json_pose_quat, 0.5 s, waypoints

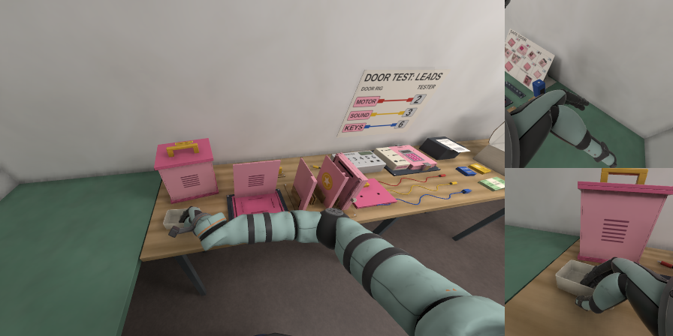R 491 146 15, 5 64 -76, 100 -8 0, 17, tips 12 25 105, 20 53 106, 5 55 105. L 363 441 410, 73 47 -50, 66 -67 33, 81, tips 13 10 103, 18 -89 104, 3 -89 105. Base. Head -10 32. Camera 171 -14 529, 73 -15 -66, -17 -98 3
{"right": {"position": [0.491, 0.146, 0.015], "rotation": [0.233, -0.689, -0.638, -0.253], "gripper": 0.017, "thumb": [0.012, 0.025, 0.105], "index": [0.020, 0.053, 0.106], "middle": [0.005, 0.055, 0.105]}, "left": {"position": [0.363, 0.441, 0.410], "rotation": [0.044, -0.767, -0.404, -0.496], "gripper": 0.081, "thumb": [0.013, 0.010, 0.103], "index": [0.018, -0.089, 0.104], "middle": [0.003, -0.089, 0.105]}, "base": [0.000, 0.000, 0.000], "head": [-0.174, 0.557]}

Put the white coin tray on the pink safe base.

{"right": {"position": [0.491, 0.146, 0.016], "gripper": 0.000, "thumb": [0.012, 0.033, 0.105], "index": [0.020, 0.042, 0.105], "middle": [0.005, 0.044, 0.106]}}
